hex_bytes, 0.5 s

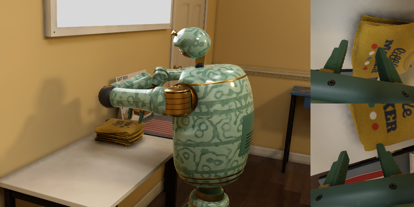R -18 533 2002, -28 96 -4, -89 -24 39, 48. L -77 531 1865, -16 96 21, -89 -24 40, 49. Base. Camera 685, 1 23 97, 100 -4 0

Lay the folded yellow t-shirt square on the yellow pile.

85176868D8EF7B86506A089E7836768C18B063369D800800800
